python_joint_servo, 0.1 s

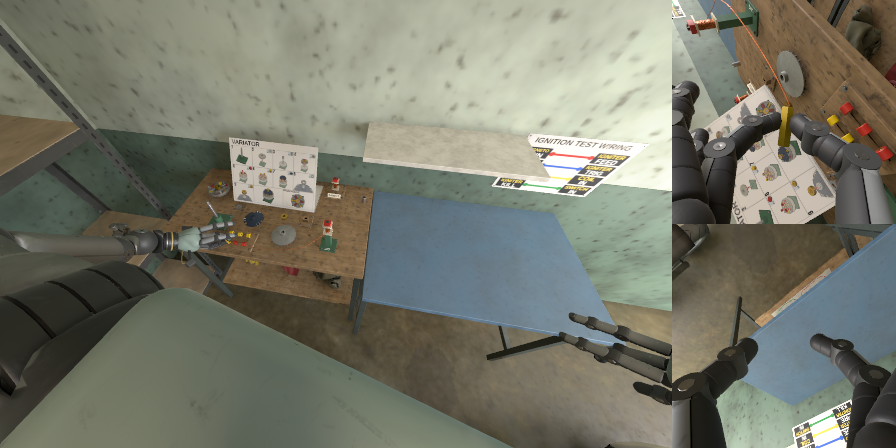R joints 13 125 -30 138 -43 9 62, 349 -419 1186, 20 8 -98, 35 92 15, 46, tips 0 -32 145, 23 103 129, 0 31 147, -23 103 129. L joints -33 82 -28 71 22 49 51, 384 579 969, 65 -54 -54, -25 52 -82, 3, tips 0 13 143, 23 -77 146, 0 -7 146, -23 -77 145. Torso joints 931. Base. Head 23 52. Camera 122 31 1651, 57 24 -79, 39 -92 0
right.servo_j([0.229, 2.188, -0.527, 2.408, -0.746, 0.161, 1.091])
right.gripper.move(0.046)
right.move_thumb(0.000, -0.032, 0.145)
right.move_index(0.023, 0.103, 0.129)
right.move_middle(0.000, 0.031, 0.147)
right.move_ring(-0.023, 0.103, 0.129)
left.servo_j([-0.583, 1.435, -0.485, 1.241, 0.391, 0.856, 0.892])
left.gripper.move(0.003)
left.move_thumb(0.000, 0.013, 0.143)
left.move_index(0.023, -0.077, 0.146)
left.move_middle(0.000, -0.007, 0.146)
left.move_ring(-0.023, -0.077, 0.145)
torso.move(0.931)
base.move(0.000, 0.000, 0.000)
head.move(0.401, 0.908)

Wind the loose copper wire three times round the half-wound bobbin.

right.servo_j([0.231, 2.189, -0.530, 2.410, -0.745, 0.161, 1.090])
right.move_thumb(0.000, -0.033, 0.145)
left.servo_j([-0.338, 1.452, -0.541, 1.229, 0.068, 0.730, 0.659])
left.gripper.move(0.000)
left.move_thumb(0.000, -0.017, 0.125)
left.move_middle(0.000, 0.039, 0.106)
left.move_ring(-0.023, -0.077, 0.146)
base.move(0.000, 0.000, 0.001)
head.move(0.399, 0.908)
